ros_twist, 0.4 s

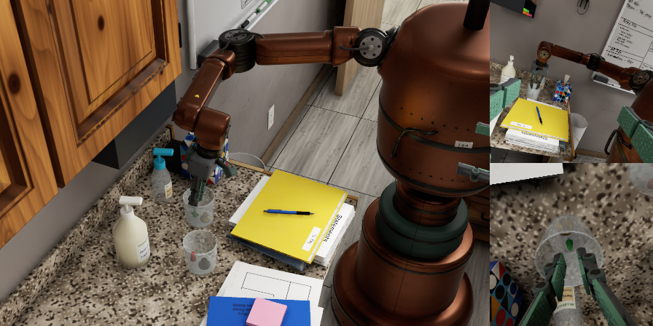R 532 -572 78, 1 -23 -97, 100 5 0, 20. L 443 63 397, -12 -99 -7, -99 11 8, 138. Camera 1582 31 1192, -71 -31 -63, -41 91 1

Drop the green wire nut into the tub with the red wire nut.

right_twist: {linear: {x: -0.001, y: -0.001, z: -0.059}, angular: {x: 0.00, y: 0.00, z: 0.00}}
right_gripper: {position: 0.020}
left_twist: {linear: {x: 0.000, y: 0.000, z: 0.000}, angular: {x: 0.00, y: 0.00, z: 0.00}}
left_gripper: {position: 0.138}
